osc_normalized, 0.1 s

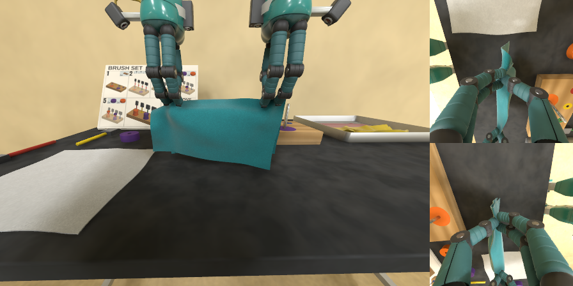R 443 -96 142, -1 0 -100, -100 3 1, 0, tips 0 -12 144, 12 0 142, -12 -3 145. L 458 75 142, 0 1 -100, 100 -4 0, 0, tips 0 7 143, 12 0 143, -12 -3 144. Base. Head 0 20. Camera 192 0 154, 94 0 -34, 0 -100 0

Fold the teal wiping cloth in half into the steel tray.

[-0.001, -0.003, 0.062, 0.000, 0.000, 0.000, 0.99, 0.000, 0.000, 0.000, 0.000, 0.000, 0.000, 0.000, 0.000, 0.000, 0.000, 0.001, 0.065, 0.000, 0.000, 0.000, 1.00, 0.000, 0.000, 0.000, 0.000, 0.000, 0.000, 0.000, 0.000, 0.000, 0.000, 0.000, 0.000, 0.000, 0.000]
